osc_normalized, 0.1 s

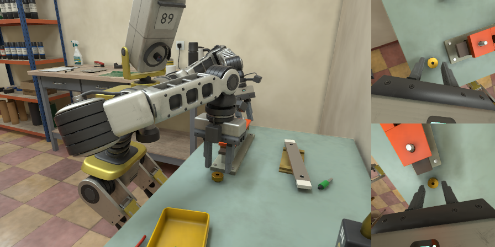R 360 -244 895, 0 0 -100, 98 -21 0, 42. L 382 127 894, 30 -23 -92, -60 -80 0, 42. Base. Camera 466 -777 1197, -32 89 -34, 94 33 -1

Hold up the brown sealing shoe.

[-0.004, -0.004, 0.121, 0.000, 0.001, 0.013, 0.18, 0.004, -0.009, 0.127, 0.049, 0.090, 0.049, 0.24, 0.000, 0.000, 0.000]
